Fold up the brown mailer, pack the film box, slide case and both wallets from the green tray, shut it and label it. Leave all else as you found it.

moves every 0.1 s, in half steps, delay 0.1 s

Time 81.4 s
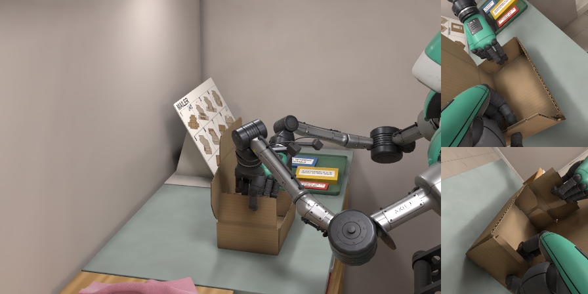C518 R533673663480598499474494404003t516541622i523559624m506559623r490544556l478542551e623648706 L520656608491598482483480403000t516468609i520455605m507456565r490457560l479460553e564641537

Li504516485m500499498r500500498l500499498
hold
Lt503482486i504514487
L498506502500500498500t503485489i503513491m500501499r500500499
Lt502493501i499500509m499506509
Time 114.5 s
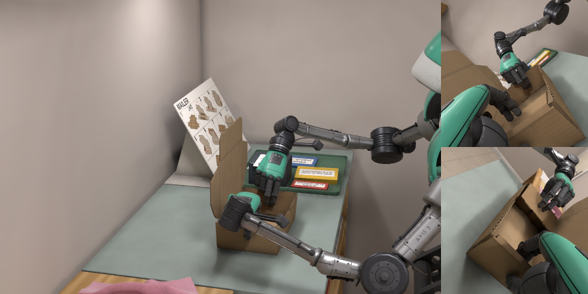C518 R533673662480598498474493404003t515541621i523559624m507559623r490544556l478542551e624648706 L517667608502585552477551417041t516484624i524428626m506428625r490459567l479461560e579660532

L498506498491500505500i500498500m500505500
L498508498491498505500t500491499i499505500m500502499r500500499l500500499
L498508498492498503500t500492499r500500498l500500498
L499508496492498503500r500500497
L497508495491500505500m500504499
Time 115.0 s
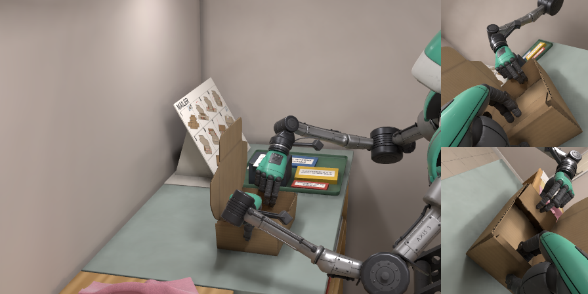C518 R533673662480598498474493404003t515541621i523559624m507559623r490544556l478542551e624648706 L517668608498589546476544413036t515480624i523429625m506429625r490459566l479461559e579660530

L497510495489500505500l500500499
L497512495489500505500t500499500m500506498
L497512495489498505500t500498500i500504499m500505499r500500499
L496512497489498505500
L498512498489498505500
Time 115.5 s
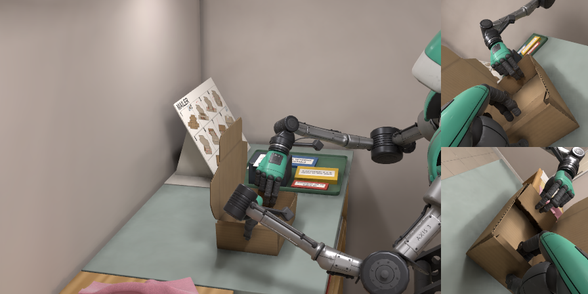C518 R533673662480598498474493404003t515541621i523559624m507559623r490544556l478542551e624648706 L517668607493592539475537410035t515477624i523427625m506427626r490459563l478461557e579659529

L498514500488500502500
L498516500488500502500
L498516498488500502500
hold
L496518497
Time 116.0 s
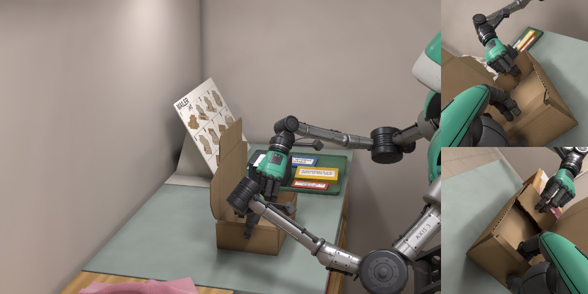C518 R533673662480598498474493404003t515541621i523559624m507559623r490544556l478542551e624648706 L517668607490594533474530408034t515476624i523427625m506427625r490459563l478461557e578658528

hold
hold
hold
hold
hold
hold
hold
hold
Rt504528484i498485493
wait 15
L497530495498500498500
L497540495503500496500
L497546495
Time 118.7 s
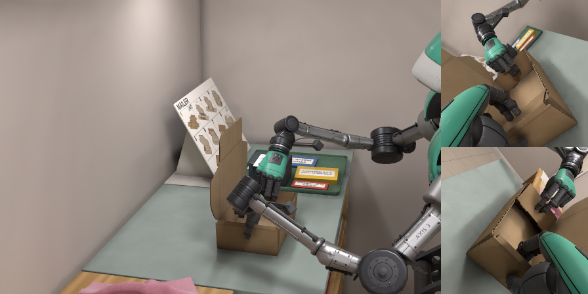C518 R533673662480598499474493404003t516541621i523559624m507559623r490544556l478542551e624648706 L517668607490594534474530408034t515476624i523427625m506427625r490459563l478461557e578658529

L496526497t500498500i500506500m500506499
L498520498t500496500i500505500m500505499
L496524499t500494499i500505499m500506499l500500499
Lt500493499i500506499m500507499r500500499
L496522497t500493498i500506499m500507498
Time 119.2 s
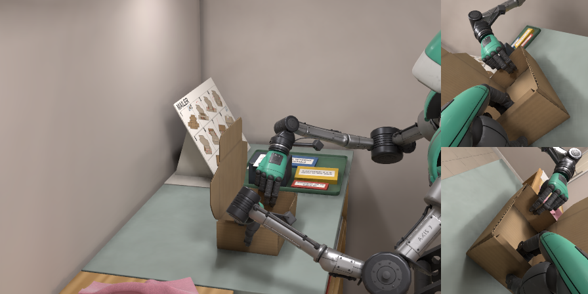C518 R533673662479598499474493404003t516541621i523559624m507559623r490544556l478542551e624648706 L517673607490593535474532409023t515472623i523434625m506434625r490459563l478461557e580659528

Lt500493498i499506499m500507498r500501499l501499499
Lt501493498i499505499m500507498
R496502501500500500500 L496502501500500500500t501493498i499505499r500501499
Lt501491498i500504499m500506498
Lt501489497i500504499m500506498r500501498l500500499
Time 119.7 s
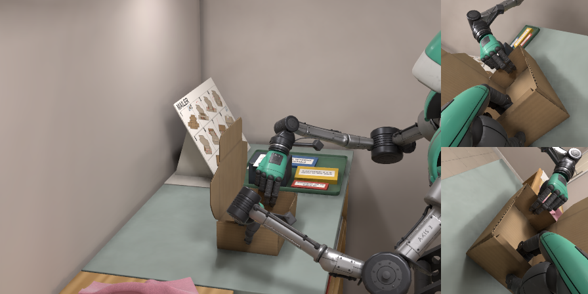C518 R533673662479598499474494404003t516541621i523559624m507559623r490544556l478542551e624648706 L517673607489593535473531409011t516466622i523441624m506441624r490458562l479460556e580659528

Lt501487496i500504499m499506498
Rt503528485i497484493 Lt501486495i499504499m499506498
Lt501485495i499505499m499507498
R502510500499500496500 L500510498501500496500t501484495r500500499l500500499
R504518501499500494500 L501518496499498494500t501482494i499506499m500508497
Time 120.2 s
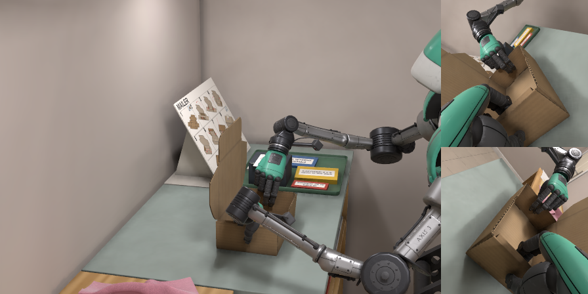C518 R533673662479598499474493404003t516541621i522560624m507559623r490544556l478542551e624648706 L516673607489593535473531409006t516465622i523444623m506444624r490458561l479460555e580659528

R506522501 L501522496497498493500t502481493i499507498m500510496r500500498
Lt502480492i499509497m500512495
R504522503499500496500i499486494 Lt503479491i499510496m499513494
Lt503478491i498511496m499513494l500499499
hold
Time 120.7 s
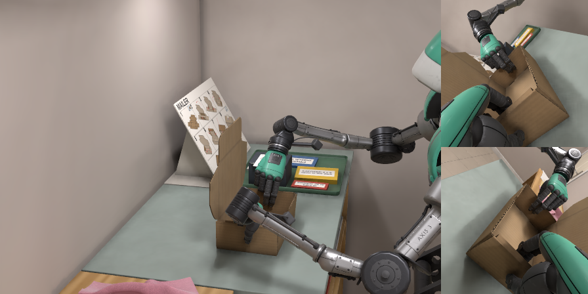C518 R533673662480598498475493404003t516541621i523560624m507559623r490544556l478542551e623648706 L516673607490593535474531409004t515464622i523445624m506444625r490457560l478460554e580659529

Lt503476490i498512495m499514493
L500524498
L500530498t504474488i498513494m498515492r500500498
L500534498
L500538498t504472487i497513494m499516492l501500499
hold
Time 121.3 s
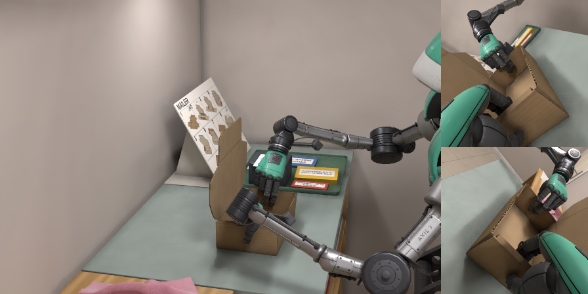C518 R533673662480598498474493404003t516541621i523560624m507559623r490544556l478542551e623648706 L516674607490593535474531409004t515463622i524446624m505444625r490456560l478459553e580659529

Lt504471486i496515493m500517491
Lt505470485r500500498
hold
L500536500
Lt505474488i499514494m504515492l500499499
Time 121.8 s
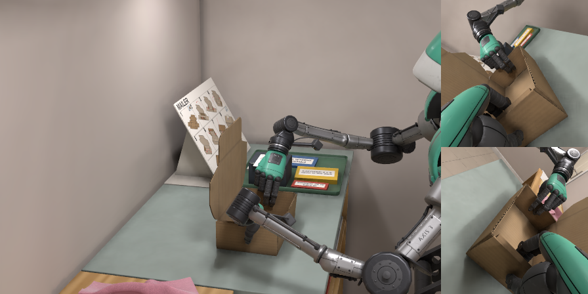C518 R533673662480598498474493404003t516541621i523560624m507559623r490544556l478542551e623648706 L517674607490593535474532409004t513463622i522445624m501444625r490455559l479459552e580659529

Lt505478491i499512495m504513493
Lt504481493i499510496m503512494
L500538500t504483494i499509497m501511495
Lt503485495i499508497m501510495
Lt503486495
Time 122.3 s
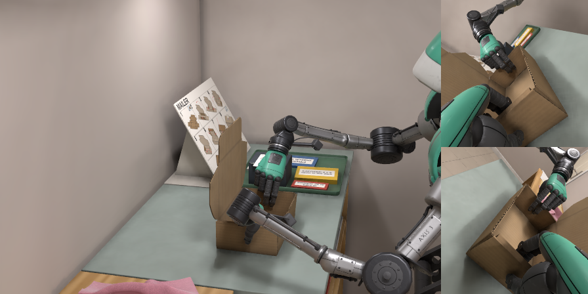C518 R533673662480598498474493404003t516541621i523560624m507559623r490544556l478542551e623648706 L516674607489593535474532409004t514463622i523445625m506443625r490455559l479458551e580659528

Lt503486496i499507497m500509496
Lt503487496m499509496
L500538500497500492500t503488496
Lt502491498i499505499m499507497
Lt502494499i499503499m500506498
Lt502495499i500503499m500505498
Lt502496499i500502499
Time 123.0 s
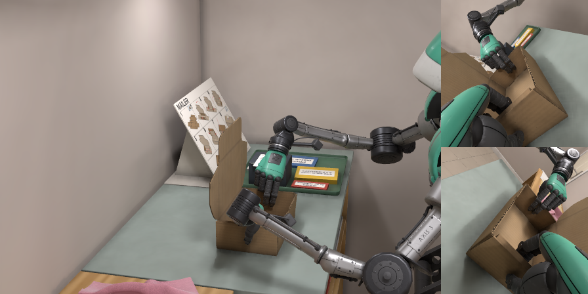C518 R533673662480598498474493404003t516541621i523560624m507559623r490544556l478542551e623648706 L516674607490593536474532409005t514464623i523445625m506443625r490455559l479458551e580660528

Lt502497499m499504498
hold
Lt502497500r500502499
Lt502497500i500501500l500501501
hold
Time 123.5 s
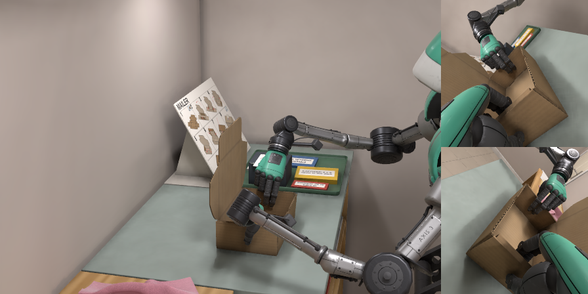C518 R533673662480598498474493404003t516541621i523560624m507559623r490544556l478542551e623648706 L516674607490593536474532409006t514465623i523445625m506444625r490455559l479458551e580660528

Lm500503499r500502500
Lr500503500
hold
Lt501497500r500502500l500500501
L498532500t501499500m500501500r500501500
L498528500t500501500i500499500m500499500r500499500l500500499
L498520500l500500499
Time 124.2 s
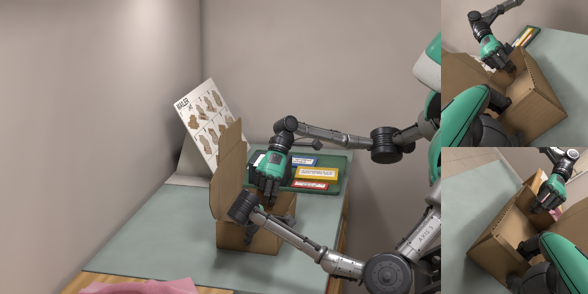C518 R533673662480598498474493404003t516541621i523560624m507559623r490544556l478542551e623648706 L516674607490593536474532409007t514466624i523444625m506443626r490456559l478459553e580660529

L498510500t500502500i500498500m500498500
L498502500t500502500i500497500m500498500
L498492500t500504500i500496500m500496500r500501500
L498490500t501508500i500490500m500490499r500503503l500500502
Lt501506500r500504505l501501505
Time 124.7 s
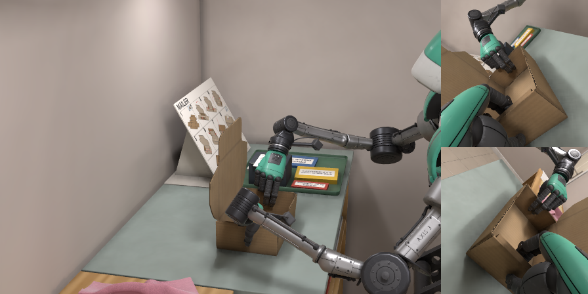C518 R533673662480598498475493404003t516541621i523559624m507559623r490544556l478542551e623648706 L517673606492594534475531408014t514469624i524441625m506440626r490455559l478459552e580659529

R504522501
Lr500500502l500500503
Li500499500r500500502l500500502
L500502502
hold
R504518501494504497500t503523489i498489496m499490495 Lr500501501l501500501
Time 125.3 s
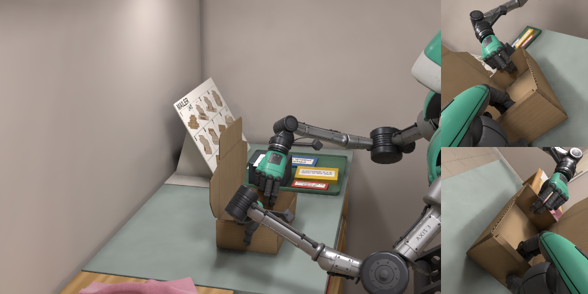C518 R533673662480598498474493404003t516541621i523560624m507559623r490544555l478542551e624648706 L517672606492594534475531408029t515475624i524432625m506431625r490459565l478460558e579659529

R504512501488508498500t503519491i498491497m499492496
R506506501484510500500t502517493i499493498m499494497
R506500501482510501500t502515494i499494498m499495497 Ll500501501
R506500503475508505500t502514494i500495498m500495498
R503504505471504508500
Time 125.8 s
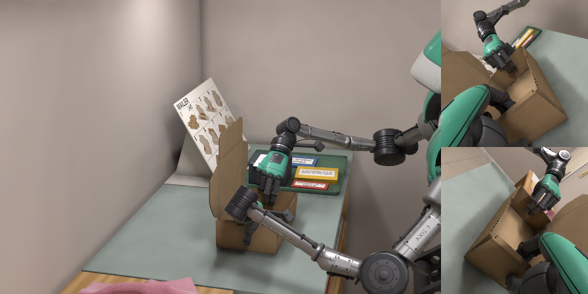C518 R534673662479597491469484406004t515540622i523559624m506560624r490544557l478542551e627650707 L516673607493594534475531408029t515475624i524432625m506431625r490460566l479461559e579659529

R501510506475502506500t502513495i500495498m500496498
R499518504i499495498
R500526502t501512495
R500532502498502498500i499496498
R500534502
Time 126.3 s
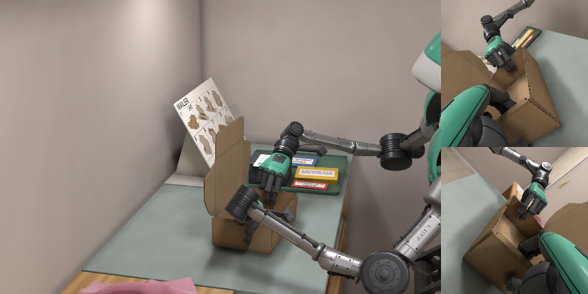C518 R534673662473593477469469410005t516540622i523560624m506560624r490544557l478542551e631653706 L517672606492594534475531408029t515475624i524432625m506431625r490460566l478461560e579659529

Rt501511496
Lr501500499
hold
hold
hold
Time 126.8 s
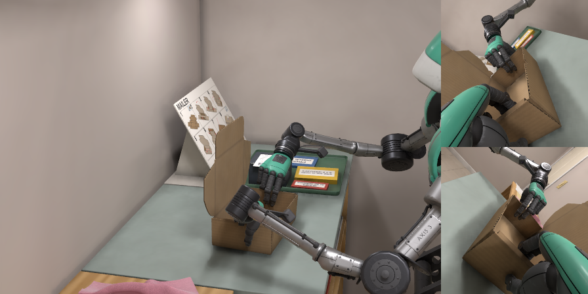C518 R534673662471593477469468410005t516540622i523560624m506560624r490545558l478542551e632654706 L517672606492594534475531408029t515475624i524432625m506431625r491460566l479461560e579659529

Rr500499499
Lr499500500
hold
hold
L496502501r500500501
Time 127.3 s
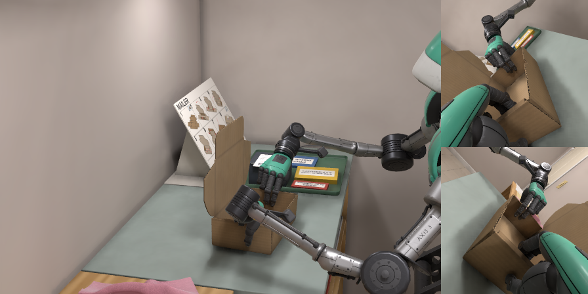C518 R534674662471593477469468410005t516541621i523560624m506561624r490545558l478542551e632654706 L517672606492594534475531408029t515475624i524432625m506431625r490460565l479461560e579659529

hold
Rt501508497i499496499m500496498
R498532500t501505499i500498500m500498499
Rt500503500i500499500m500499499
R498534500t500501500i500499500m500500499
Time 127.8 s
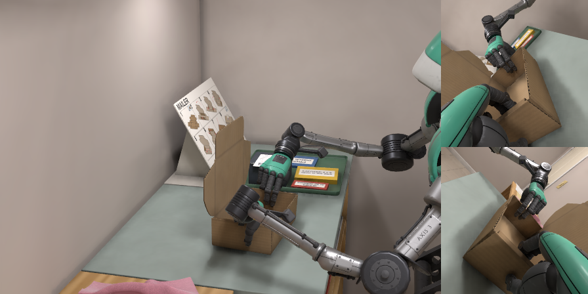C518 R534674662471593477469468410005t516541621i523561624m506561624r490545558l478542551e632654706 L517672606492594534475531408029t515475624i524432625m506431625r490460566l479461560e579659529

R500536500t500501500
Rt501500500i500501500
R500536502m500500501
Rt500500501m500501501
Rt500501500i500499500m500500501r500498499l500499501
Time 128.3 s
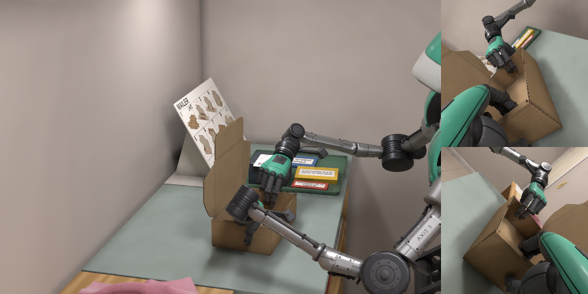C518 R534674662471593477469468410008t516538622i523562624m506562624r490545558l478542551e632654706 L517672606492594534475531408029t515475624i524432625m506431625r490460566l479461560e579659529

Rm500499500
hold
Rr500498499
Rt500502500r500498500l501500501 Lt500502500i500497500m500498500
R500528502t501508498i500497499m500497499 L494470497t500504500i500496500m500496500
